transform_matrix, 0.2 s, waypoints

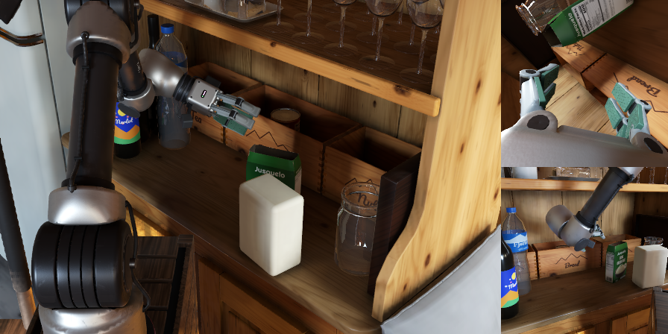R 487 514 191, 89 -12 -44, -18 80 -58, 90. Camera 509 -822 868, -1 86 -51, 100 1 0
matrix: -0.419 -0.177 0.891 0.487 -0.593 0.796 -0.121 0.514 -0.687 -0.579 -0.438 0.191; gripper: 0.090

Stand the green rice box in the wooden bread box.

matrix: -0.463 0.010 0.886 0.482 -0.365 0.909 -0.201 0.491 -0.808 -0.417 -0.417 0.190
